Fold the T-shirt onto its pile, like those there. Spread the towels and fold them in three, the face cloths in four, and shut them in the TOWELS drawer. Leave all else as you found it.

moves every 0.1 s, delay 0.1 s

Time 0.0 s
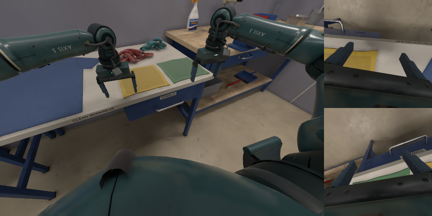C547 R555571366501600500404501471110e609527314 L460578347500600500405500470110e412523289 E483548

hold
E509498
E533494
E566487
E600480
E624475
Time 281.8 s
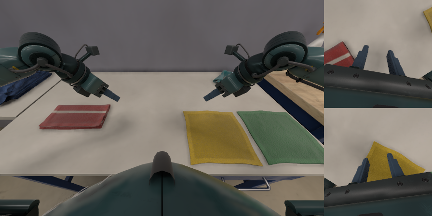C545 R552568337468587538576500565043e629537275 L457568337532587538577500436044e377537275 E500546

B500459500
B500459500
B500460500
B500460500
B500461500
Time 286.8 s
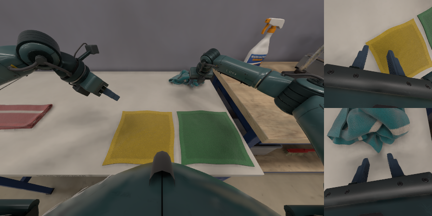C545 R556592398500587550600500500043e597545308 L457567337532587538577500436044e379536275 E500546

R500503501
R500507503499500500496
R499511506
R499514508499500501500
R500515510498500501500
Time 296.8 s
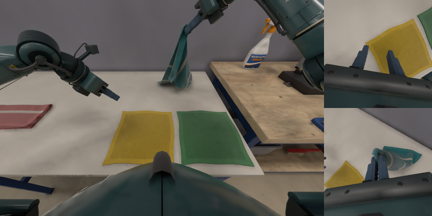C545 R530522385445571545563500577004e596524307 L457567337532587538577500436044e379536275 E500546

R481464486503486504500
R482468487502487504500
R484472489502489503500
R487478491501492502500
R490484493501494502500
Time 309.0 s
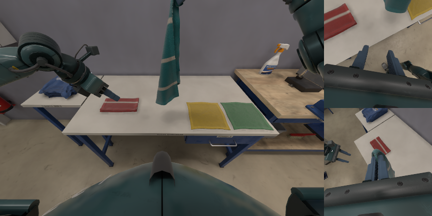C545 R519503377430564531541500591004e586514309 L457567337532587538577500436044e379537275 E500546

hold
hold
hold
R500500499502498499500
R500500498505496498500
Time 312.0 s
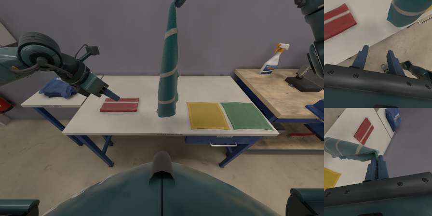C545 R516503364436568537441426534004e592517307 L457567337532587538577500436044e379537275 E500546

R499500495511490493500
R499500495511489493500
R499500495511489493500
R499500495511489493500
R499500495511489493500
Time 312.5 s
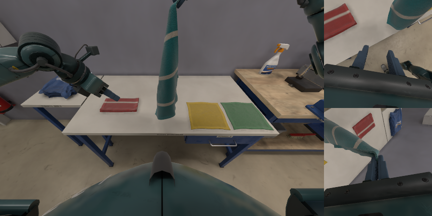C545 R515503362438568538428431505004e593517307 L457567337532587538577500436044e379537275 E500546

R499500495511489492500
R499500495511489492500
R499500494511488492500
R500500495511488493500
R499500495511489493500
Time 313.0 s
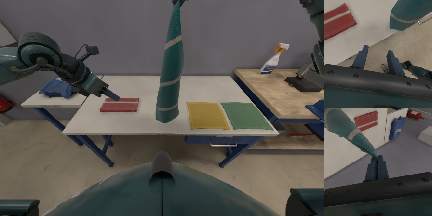C545 R515503359440569540420445475004e594517307 L457567337532587538577500436044e379537275 E500546

R499500495510489492500
R499500495510489492500
R498500495511488492500
R499500494511488492500
R499500494510489493500
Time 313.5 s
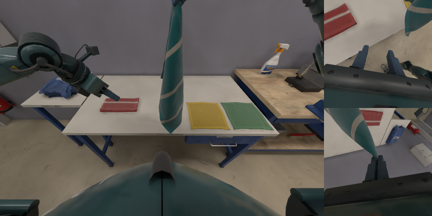C545 R514503356441570541422464449004e594516306 L457567337532587538577500436044e379537275 E500546

R499500495510489493500
R499500495510489492500
R499500495510489492500
R499500495509490493500
R500500497506493495500
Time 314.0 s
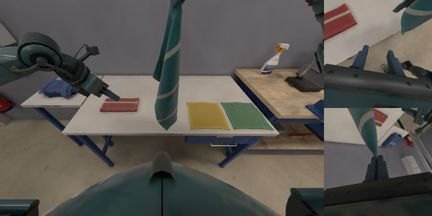C545 R514503353443571541431486429004e594516306 L457567337532587538577500436044e379537275 E500546

R500499498504495497500
R499499499503497498500
hold
R500500500
hold
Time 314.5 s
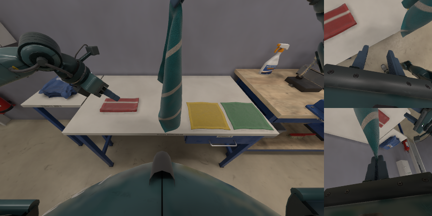C545 R513503352443571542437496422004e594516306 L457567337532587538577500436044e379537275 E500546

hold
hold
hold
hold
hold
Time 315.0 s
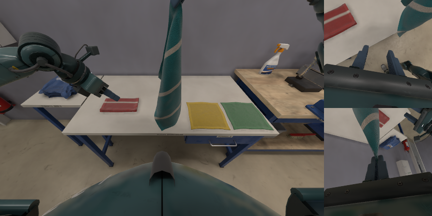C545 R513503352443571542437495423004e594516306 L457567337532587538577500436044e379537275 E500546

hold
hold
hold
hold
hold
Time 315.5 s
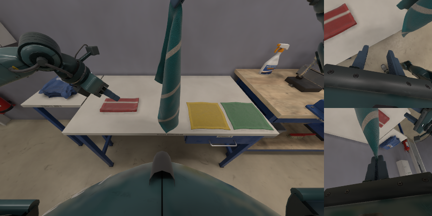C545 R513503352443571542437495423004e594516306 L457567337532587538577500436044e379537275 E500546

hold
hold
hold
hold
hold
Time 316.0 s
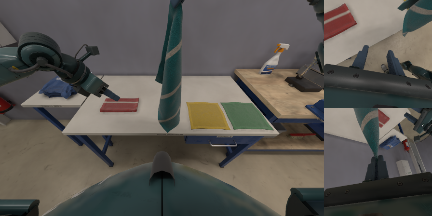C545 R513503352443571542437495423004e594516306 L457567337532587538577500436044e379537275 E500546

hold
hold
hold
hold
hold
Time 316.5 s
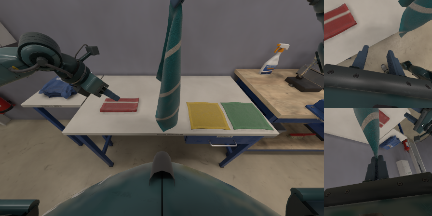C545 R513503352443571542437495423004e594516306 L457567337532587538577500436044e379537275 E500546

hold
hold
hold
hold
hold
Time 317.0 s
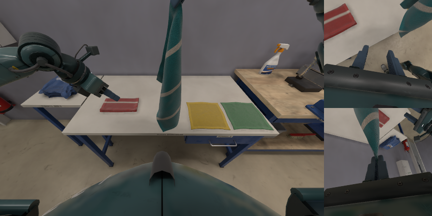C545 R513503352443571542437495423004e594516306 L457567337532587538577500436044e379537275 E500546

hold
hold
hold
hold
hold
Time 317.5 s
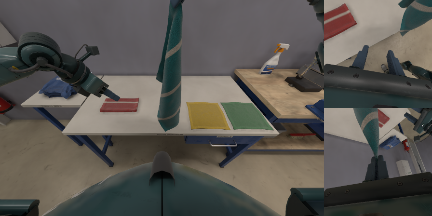C545 R513503352443571542437495423004e594516306 L457567337532587538577500436044e379537275 E500546

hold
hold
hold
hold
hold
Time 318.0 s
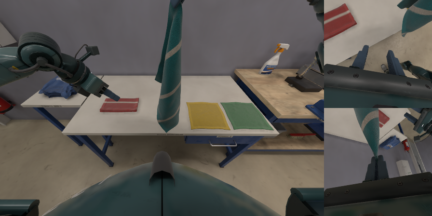C545 R513503352443571542437495423004e594516306 L457567337532587538577500436044e379537275 E500546

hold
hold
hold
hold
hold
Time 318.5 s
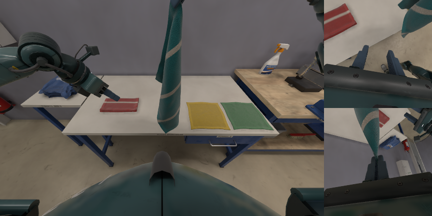C545 R513503352443571542437495423004e594516306 L457567337532587538577500436044e379537275 E500546

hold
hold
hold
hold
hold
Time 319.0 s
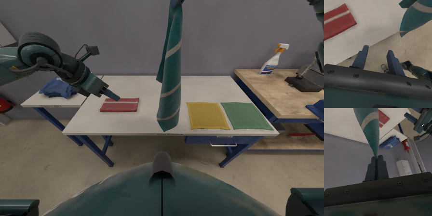C545 R513503352443571542437495423004e594516306 L457567337532587538577500436044e379537275 E500546

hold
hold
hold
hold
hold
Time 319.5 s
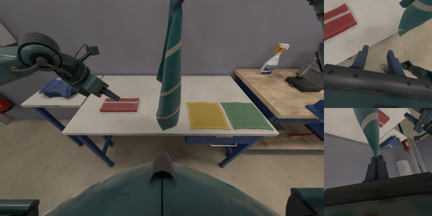C545 R513503352443571542437495423004e594516306 L457567337532587538577500436044e379537275 E500546

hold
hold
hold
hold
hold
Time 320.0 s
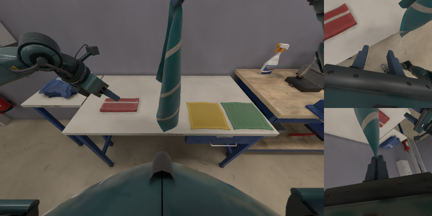C545 R513503352443571542437495423004e594516306 L457567337532587538577500436044e379537275 E500546

L503499502501502499500
L506498504503505498500
L509497506504507496500
L511496508505509495503
L513495509506511494500
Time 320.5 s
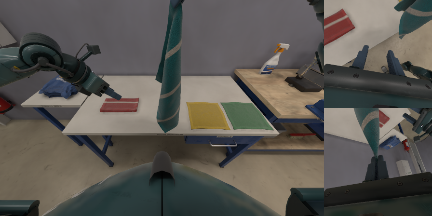C545 R513503352443571542437495423004e594516306 L460567339537584539573500431044e379537275 E500546

L515494510506513493500
L516493510506513492500
L516493511506513492503
L515494511505513492500
L515494511505513492500
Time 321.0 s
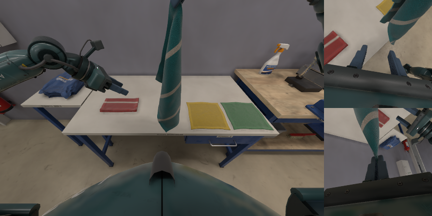C545 R513503352443571542437495423004e594516306 L468563344556574537555500417050e381540277 E500546

L516494511504513491500
L516494511504513491503
L516494510504513491500
L515494510503513491500
L515494510503513491500
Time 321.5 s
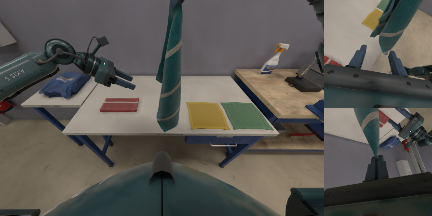C545 R513503352443571542437495423004e594516306 L476560350574561526533500406053e385545283 E500546

L516494511502513490503
L516494511502513490500
L515494510502512491500
L514495509501512492500
L512495509500510492500
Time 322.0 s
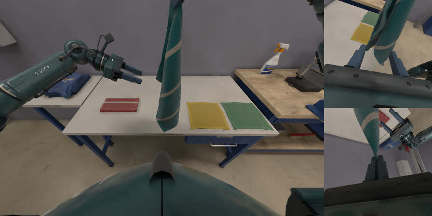C545 R513503352443571542437495423004e594516306 L484557355588546509510500400056e393551292 E500546

L510496507500508494500
L507497504500506496500
L504498502
L501500501500501499500
hold
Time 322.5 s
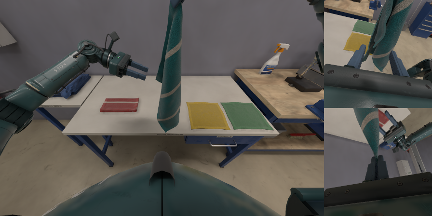C545 R513503352443571542437495423004e594516306 L489555359593538496496500400056e401554298 E500546

hold
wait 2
L501500500
L504501500
L508503500500499500494
L513505500
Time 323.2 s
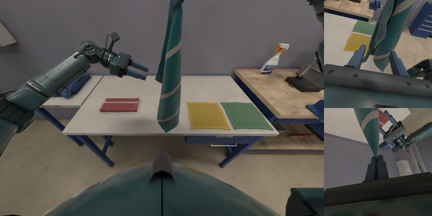C545 R513503352443571542437495423004e594516306 L490555359593537496496500400056e402555298 E500546

L518507500500500500492
L521508500
L522509500e509500506
L521509500
L519507499
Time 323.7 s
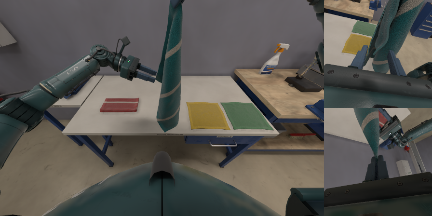C545 R513503352443571542437495423004e594516306 L499559359593537496496500400048e406556301 E500546

L515506499
L511504499
L506503500
hold
hold
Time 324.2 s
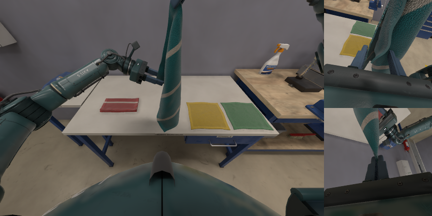C545 R513503352443571542437495423004e594516306 L506562359593537496496500400048e409557303 E500546

hold
hold
hold
hold
hold
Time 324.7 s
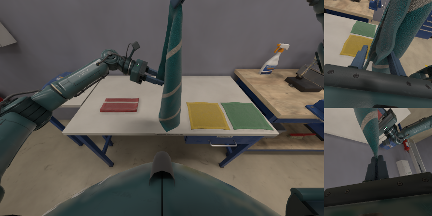C545 R513503352443571542437495423004e594516306 L506562359593537497496500400048e409557303 E500546

L500500500500500500493
hold
hold
hold
L500499500500500500489
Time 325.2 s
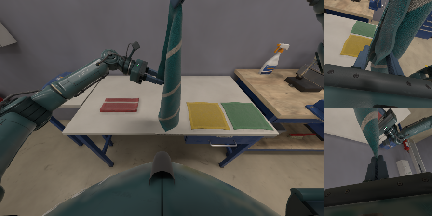C545 R513503352443571542437495423004e594516306 L506562359593537497496500400041e409557303 E500546

hold
hold
L499500499
L499500499500500500487
hold
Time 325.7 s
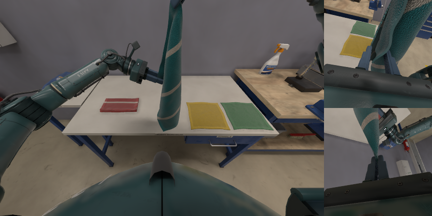C545 R513503352443571542437495423004e594516306 L506562359593537496496500400030e409557303 E500546

hold
hold
hold
hold
hold
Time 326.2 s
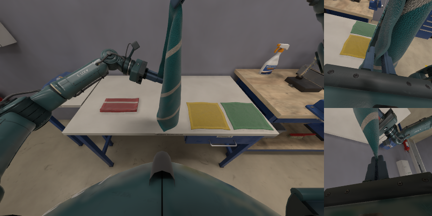C545 R513503352443571542437495423004e594516306 L506562358593537497496500400017e409557303 E500546

hold
hold
hold
hold
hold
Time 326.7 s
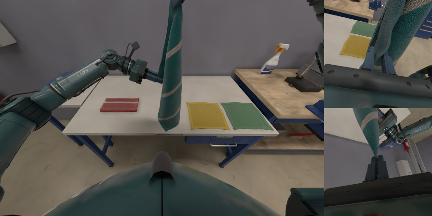C545 R513503352443571542437495423004e594516306 L506562358593537497496500400017e409557303 E500546

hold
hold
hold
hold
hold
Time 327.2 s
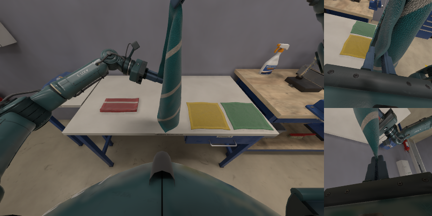C545 R513503352443571542437495423004e594516306 L506562358593537497496500400017e409557303 E500546

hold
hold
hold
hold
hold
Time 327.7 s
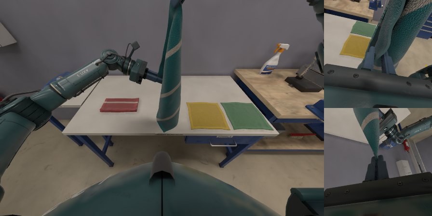C545 R513503352443571542437495423004e594516306 L506562358593537497496500400017e409557303 E500546

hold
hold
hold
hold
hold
